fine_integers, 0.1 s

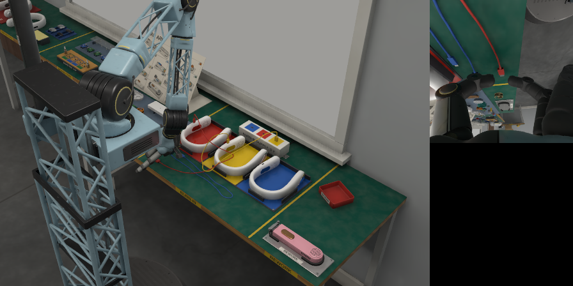R 384 188 41, -1 40 -91, -99 12 7, 24, tips 0 -25 158, 30 123 159, 0 23 160, -30 125 157. Base. Camera -637 -1230 1489, 54 57 -62, 73 -68 0
38436,18834,4059,-18674,21420,4631,2425,0,-2491,15780,3034,12274,15881,0,2264,16003,-3034,12459,15658,0,0,0

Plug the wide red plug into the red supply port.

38517,19061,3528,-18775,21347,4648,2424,0,-2556,15831,3034,12506,15659,0,2269,15994,-3034,12401,15688,23,0,0
